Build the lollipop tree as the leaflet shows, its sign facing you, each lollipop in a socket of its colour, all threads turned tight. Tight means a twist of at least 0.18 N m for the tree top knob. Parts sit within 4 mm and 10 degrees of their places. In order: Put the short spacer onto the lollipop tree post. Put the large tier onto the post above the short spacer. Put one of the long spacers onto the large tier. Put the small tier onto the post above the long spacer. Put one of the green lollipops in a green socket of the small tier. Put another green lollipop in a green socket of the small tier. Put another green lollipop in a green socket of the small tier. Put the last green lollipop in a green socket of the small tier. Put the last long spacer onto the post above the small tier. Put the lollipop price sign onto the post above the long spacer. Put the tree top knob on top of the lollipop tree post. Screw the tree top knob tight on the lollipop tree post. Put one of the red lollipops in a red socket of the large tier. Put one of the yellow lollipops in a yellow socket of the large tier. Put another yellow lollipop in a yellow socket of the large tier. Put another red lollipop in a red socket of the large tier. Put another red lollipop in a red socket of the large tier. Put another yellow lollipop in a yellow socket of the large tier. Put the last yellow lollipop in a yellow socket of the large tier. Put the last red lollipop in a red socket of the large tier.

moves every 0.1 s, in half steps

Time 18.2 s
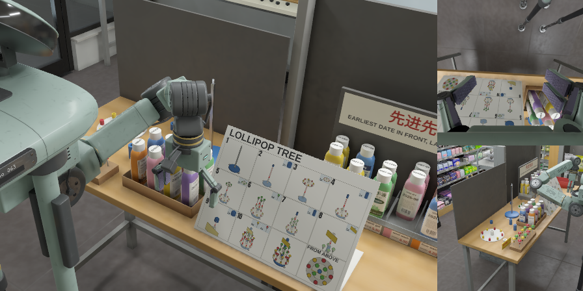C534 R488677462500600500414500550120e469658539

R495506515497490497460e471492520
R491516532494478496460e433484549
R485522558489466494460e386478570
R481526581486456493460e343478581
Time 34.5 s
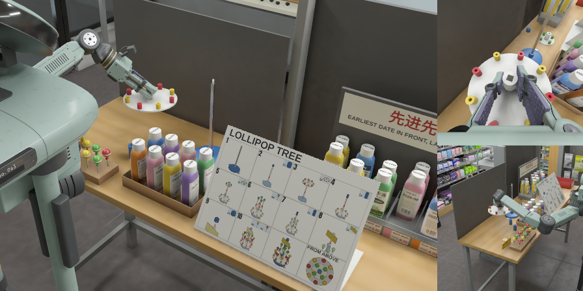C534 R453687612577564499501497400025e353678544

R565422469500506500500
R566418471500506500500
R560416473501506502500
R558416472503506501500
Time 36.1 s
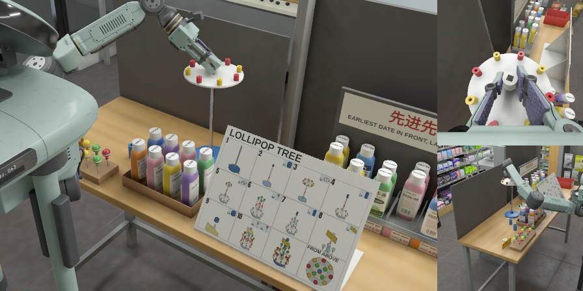C534 R503651585574565482477500403025e387651557

hold
hold
R498512501
R498526501
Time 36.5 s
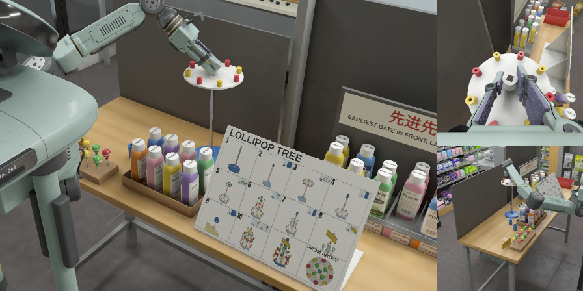C534 R503653584574565482477500403025e386652557

R498532501499500498500
R498530501
R499532498
R499536498
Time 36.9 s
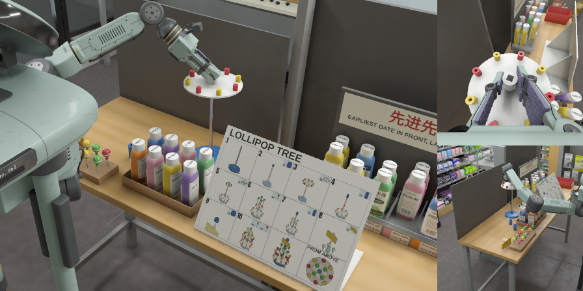C534 R503660584575564482477500403025e384656557

R500552500
R498568501
R500576500
R500584500
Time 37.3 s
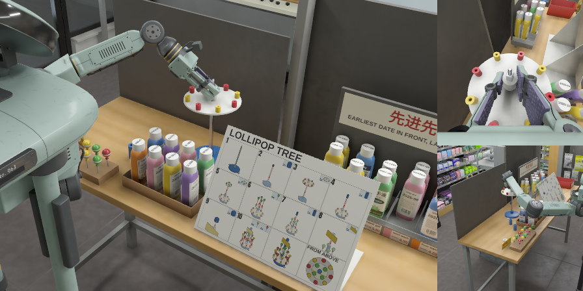C534 R503675584575564482477500403025e381664558

R500584500
R498582501
R498582501
R500582500
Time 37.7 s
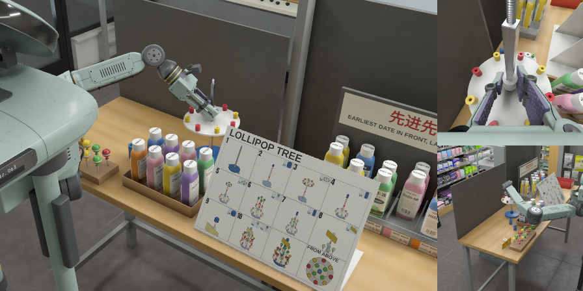C534 R503694585575564482477500403025e378674558

R500584500
R499582498
R500572500
R498566501e497526497
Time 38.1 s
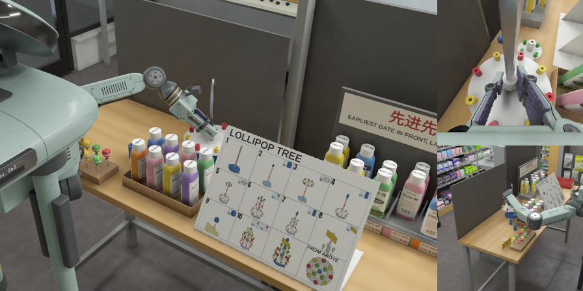C534 R503711585575564482477500403025e376684557

R498550501
R499532498
R499516498
hold
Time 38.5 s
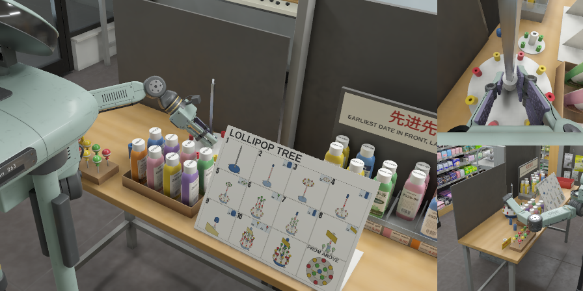C534 R503717584575564482477500403025e376687557

hold
R500500500501500502511
hold
hold
hold
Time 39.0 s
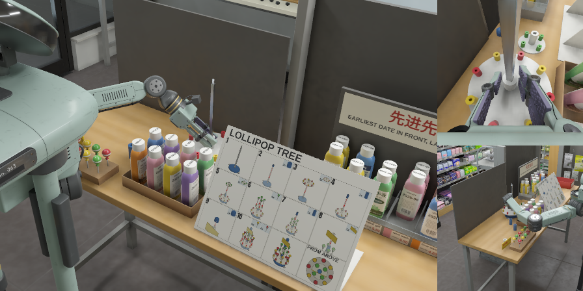C534 R503717584574565482477500403036e376686557

hold
hold
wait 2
R484486504
R467472509500500500503
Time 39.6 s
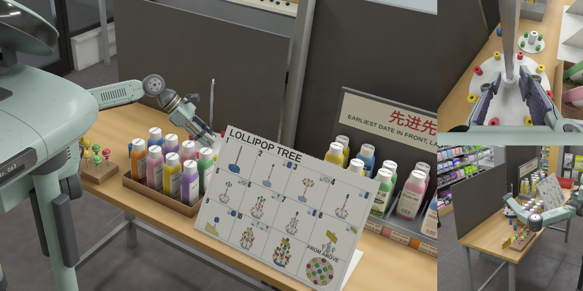C534 R501716585574565482477500403036e375686557

R443460514
R426456515
R412464516497502499500
R403478516
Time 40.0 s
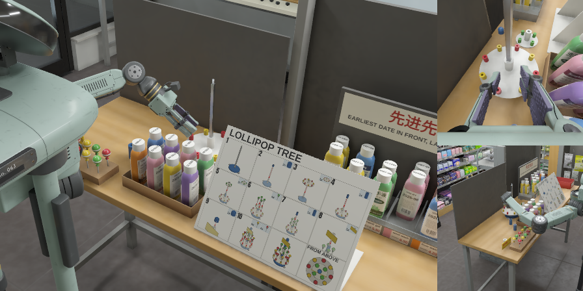C534 R483707588574564482477499403039e365684552

R400496514500498500500
R405514510
R422532505500496500500
R446546500
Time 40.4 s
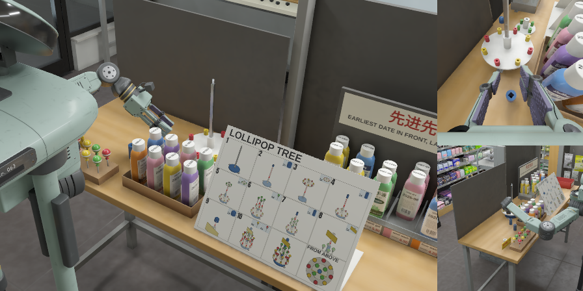C534 R465711590575564484479500402039e353688543

R468550500
R487544501500500500500
R500526500
hold
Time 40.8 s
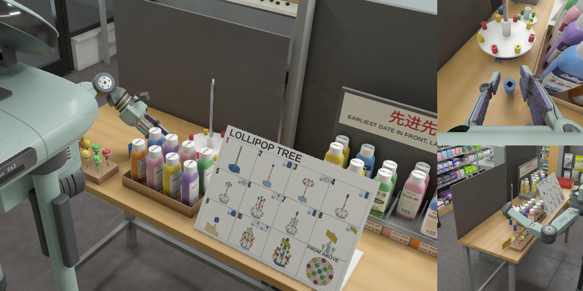C534 R462719590575564484480500402039e350694539

hold
hold
R500512500
R500524500
R501532502
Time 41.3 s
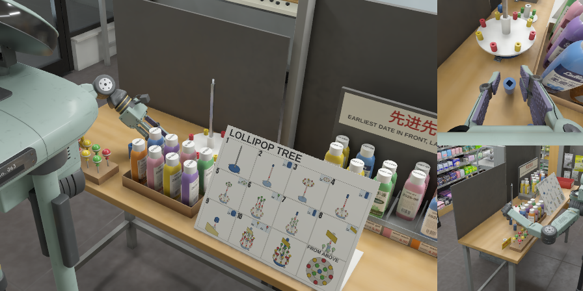C534 R462722590575564484479500402039e350695539

R500534500
R500532500
R498526501501500502478
R498514501
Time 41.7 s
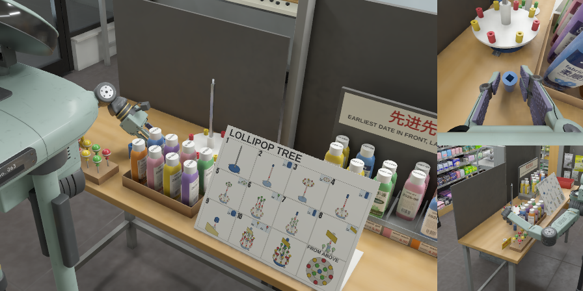C534 R462728590575564484479500402038e351698538

R500504500500500500500
hold
R500498500
hold
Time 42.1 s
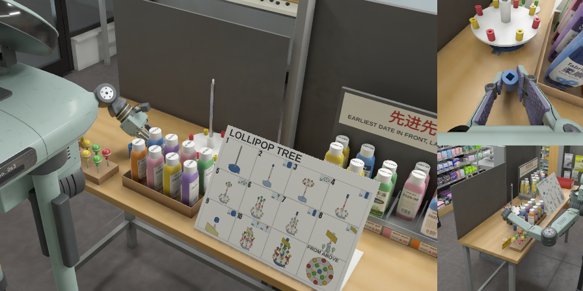C534 R462729590575564484479500402025e351699538

hold
R500480500500500500490
R504458500
R514434498
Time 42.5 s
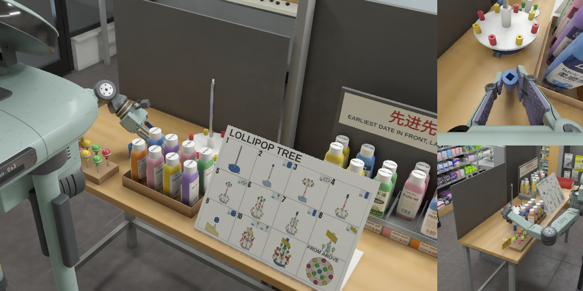C534 R462724590575564484480500402024e351696539

R526414496
R534404493
R536406494
R539404495e522436523
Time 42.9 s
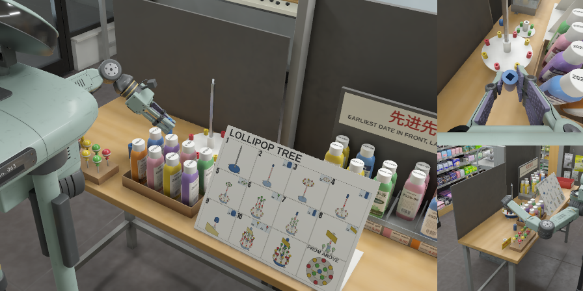C534 R469705589575565484479500402024e354685544

R541402494e524436523
R540402492
R540406492
R544408491499498498500
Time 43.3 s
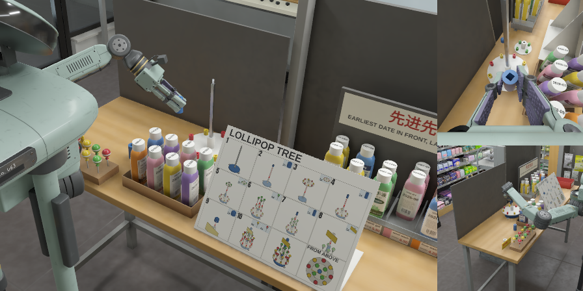C534 R478683588575565484479500402024e361671549

R548408489
R548408491499496498500
R550410491499494498500
R553414492501492497500
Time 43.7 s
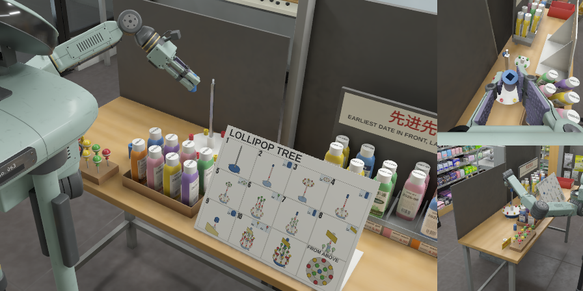C534 R489663585575564486482499402024e370659552

R555416491501490497500
R552426494500482500500
R546442496500476500500
R532474498502474499500e507462486
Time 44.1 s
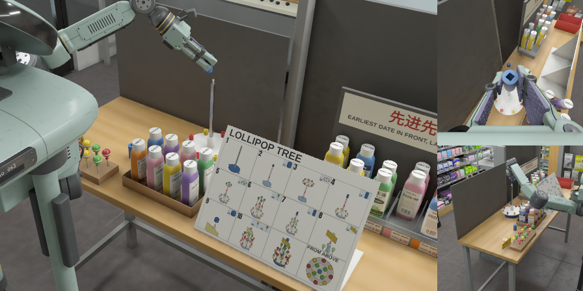C534 R500647584577564495494499400024e378645552

R520500501502474499500e498482490
R512520502500480500500e491498495
R505530502500488500500e490504497
R501522502
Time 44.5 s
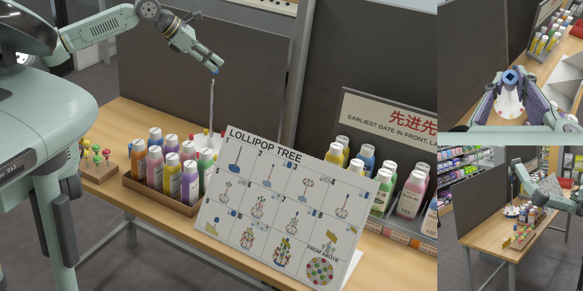C534 R503650584576564507509500400024e377644550

R498508501
hold
hold
R500512500
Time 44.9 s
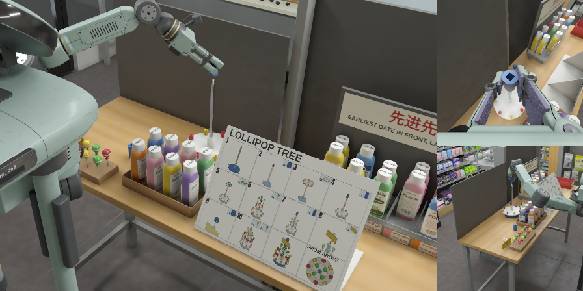C534 R503651584576564508510500400024e377644550

R501526502498500501500
R501532502
R500530500
R499532498
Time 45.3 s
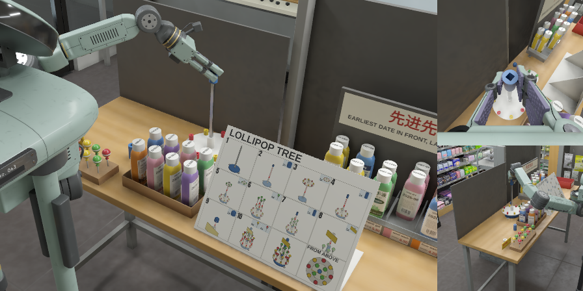C534 R503658584576564507510499400024e376647551

R500534500
R500548500
R500566500
R500578500
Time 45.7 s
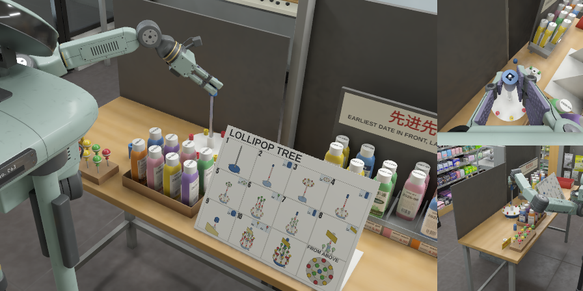C534 R503670584576564507510499400024e374651552

R498580501
R498580501
R500580500
R500582500
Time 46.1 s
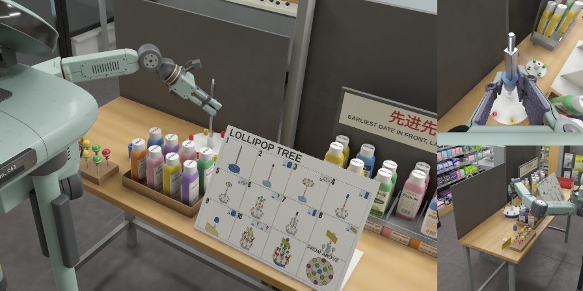C534 R503688585576564507510499400024e371659553

R500580500
R499574498
R498566501
R498548501
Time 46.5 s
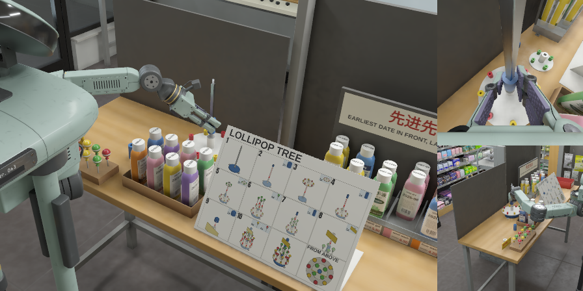C534 R503704584576564507510499400024e370666554

R500532500
R499516498
hold
hold
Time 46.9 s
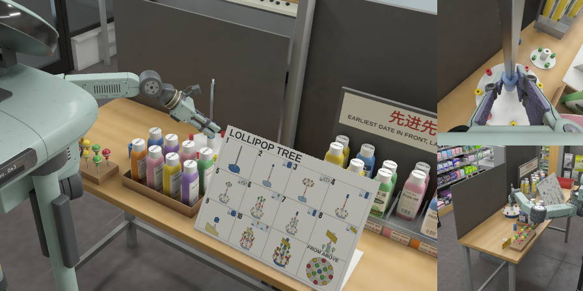C534 R503707584576564507510499400024e370668554

R500500500501500502512
hold
hold
hold
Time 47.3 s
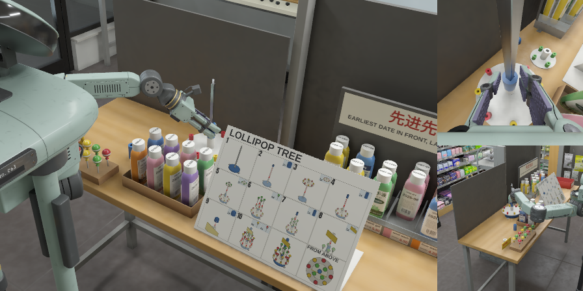C534 R503707584576565507510500400036e370667554

hold
hold
R482484499
R464470497
R456460488499502498500
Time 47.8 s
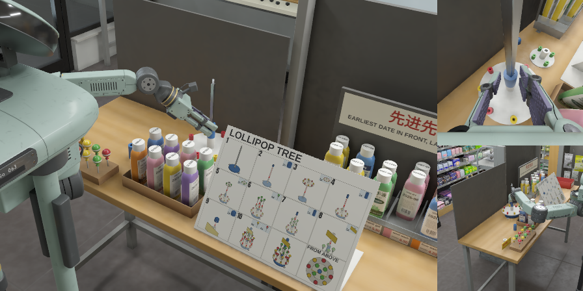C534 R499703584576565508510500401036e367666552

R461458477
R478460457501504497500
R501464437500508496500
R531476432500512494500
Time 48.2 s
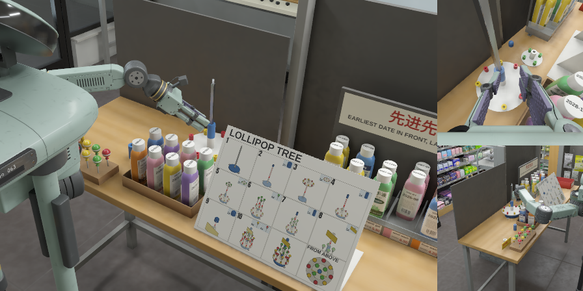C534 R494695575578563505507500400036e360664547

R556490436500514496500
R582504445502514499500
R596516455501514502500
R603526463501514504500
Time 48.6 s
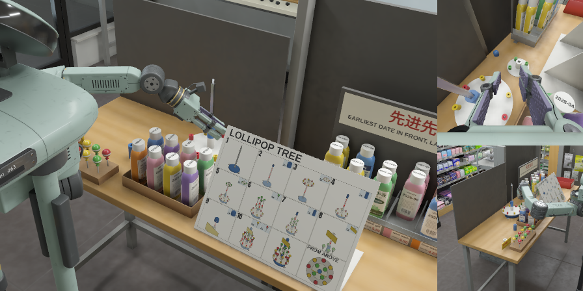C534 R510695563578562498496501400036e373661554

R603534467502512506500
R596544472501512508500
R595552474499514509500
R581556480500514506500
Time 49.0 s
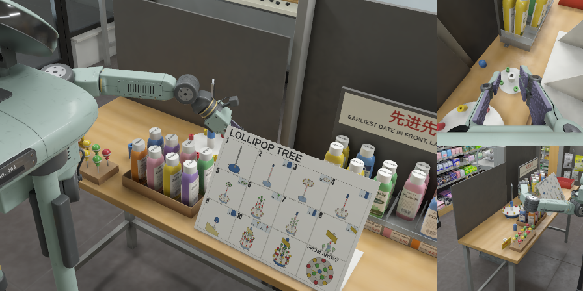C534 R532704556574567490486500401036e397662562

R563554485500510504500
R536552492501506502500
R513546499
R503526501500500500500
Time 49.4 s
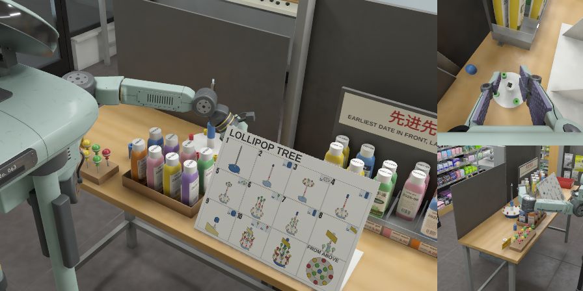C534 R541715554572568486480500402036e407668563

hold
hold
hold
R498514501
